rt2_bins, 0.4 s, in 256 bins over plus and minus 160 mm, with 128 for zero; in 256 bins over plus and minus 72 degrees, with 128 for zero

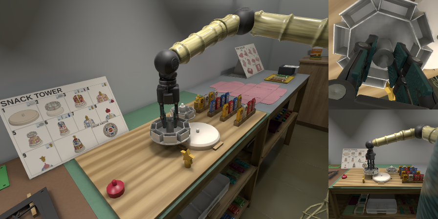R 823 -132 906, 0 1 -100, -99 -11 0, 29. Base. Camera 734 480 1246, 16 -89 -42, -99 -15 -5

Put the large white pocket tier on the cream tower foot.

0 93 110 128 128 128 128 218 128 128 128
